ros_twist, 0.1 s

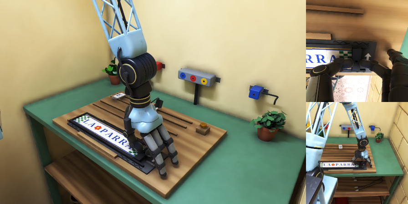R 526 -213 863, 5 -4 -100, 29 -96 5, 16, tips 0 -22 159, 30 95 176, 0 18 161, -30 95 176. Camera 231 -704 1330, 49 75 -45, 84 -55 1

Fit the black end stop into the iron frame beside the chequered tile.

twist: {linear: {x: 0.008, y: 0.002, z: -0.007}, angular: {x: -0.05, y: 0.08, z: 0.01}}
gripper: {position: 0.001}
thumb: {thumb_x: 0.000, thumb_y: 0.000, thumb_z: 0.000}
index: {index_x: 0.000, index_y: 0.000, index_z: 0.000}
middle: {middle_x: 0.000, middle_y: 0.000, middle_z: 0.000}
ring: {ring_x: 0.000, ring_y: 0.000, ring_z: 0.000}
